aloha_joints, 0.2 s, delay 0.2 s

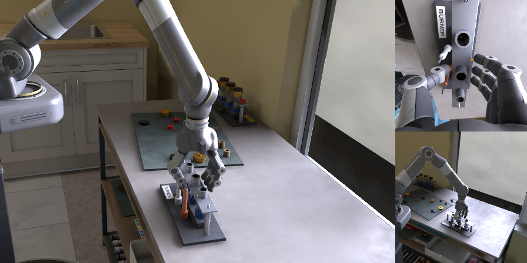R joints 30 43 -29 105 23 46 -71, 398 -429 107, 4 0 -100, 93 -36 4, 51, tips 0 -38 176, 30 36 178, 0 36 178, -30 36 178. Torso joints 816. Base. Camera -284 -1272 759, 57 71 -42, 80 -60 6
[0.522, 0.752, -0.510, 1.829, 0.398, 0.810, -1.237, 0.33, 0.000, -0.038, 0.176, 0.030, 0.036, 0.178, 0.000, 0.036, 0.178, -0.030, 0.036, 0.178, 0.816, 0.000, 0.000, 0.000]

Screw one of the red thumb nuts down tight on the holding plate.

[0.499, 0.722, -0.532, 1.833, 0.365, 0.834, -1.218, 0.34, 0.000, -0.038, 0.176, 0.030, 0.036, 0.178, 0.000, 0.036, 0.178, -0.030, 0.036, 0.178, 0.816, 0.000, 0.000, 0.000]
